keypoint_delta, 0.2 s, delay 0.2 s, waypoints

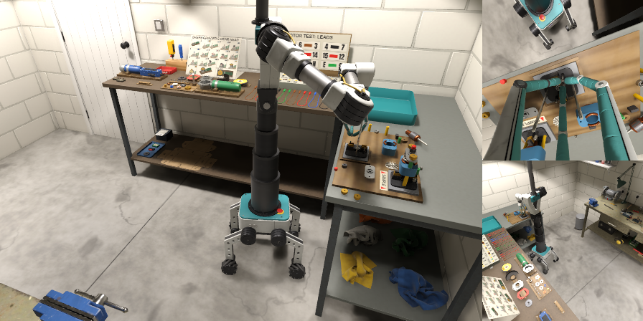R 501 715 1311, -1 100 0, 94 1 33, 9, tips 0 -11 198, 10 5 199, -9 5 198. Base. Camera 1658, -1 54 84, 100 2 0

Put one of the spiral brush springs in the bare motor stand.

R500521500510500502493500497t500507498i487493494m512495496 B500500500
